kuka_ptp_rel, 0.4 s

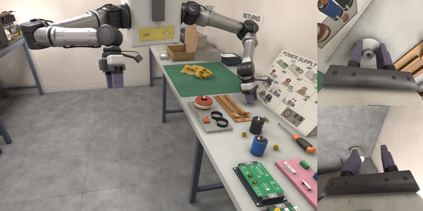R joints 79 67 -80 124 -116 84 -45, 485 -328 1110, 40 -9 -91, 90 23 37, 46. L joints 51 68 -84 108 -140 59 79, 467 418 879, 37 16 -92, 39 -92 0, 33. Torso joints 504. Base. Camera 1168 -435 1429, -79 32 -52, 38 92 0

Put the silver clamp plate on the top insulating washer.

L: PTP_REL {A1 0.32, A2 0.27, A3 0.18, A4 0.52, A5 0.36, A6 0.47, A7 -0.16}
L: GRIP(15.2)
